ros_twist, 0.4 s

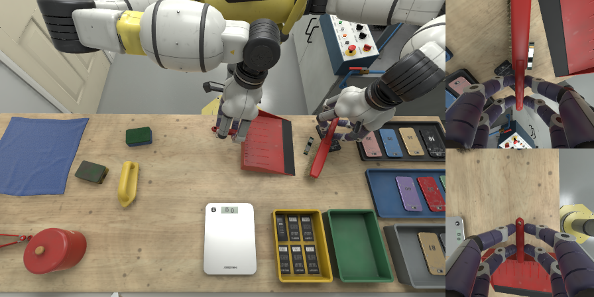R 618 -165 107, 9 -22 -97, -98 17 -13, 15, tips 29 -20 234, 29 21 234, -29 21 234, -29 -20 233. L 644 235 88, -19 2 -98, -57 -81 9, 16, tips 29 20 233, 29 -22 234, -29 -21 234, -29 20 233. Camera 989 -240 784, -41 6 -91, 14 99 1

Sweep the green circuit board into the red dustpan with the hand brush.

right_twist: {linear: {x: 0.000, y: 0.000, z: 0.000}, angular: {x: 0.00, y: 0.00, z: 0.00}}
right_gripper: {position: 0.001}
right_thumb: {thumb_x: 0.000, thumb_y: 0.000, thumb_z: 0.000}
right_index: {index_x: 0.000, index_y: 0.000, index_z: 0.000}
right_middle: {middle_x: 0.000, middle_y: 0.000, middle_z: 0.000}
right_ring: {ring_x: 0.000, ring_y: 0.000, ring_z: 0.000}
left_twist: {linear: {x: -0.019, y: -0.009, z: -0.042}, angular: {x: 0.00, y: 0.00, z: 0.01}}
left_gripper: {position: 0.001}
left_thumb: {thumb_x: 0.000, thumb_y: 0.000, thumb_z: 0.000}
left_index: {index_x: 0.000, index_y: 0.000, index_z: 0.000}
left_middle: {middle_x: 0.000, middle_y: 0.000, middle_z: 0.000}
left_ring: {ring_x: 0.000, ring_y: 0.000, ring_z: 0.000}
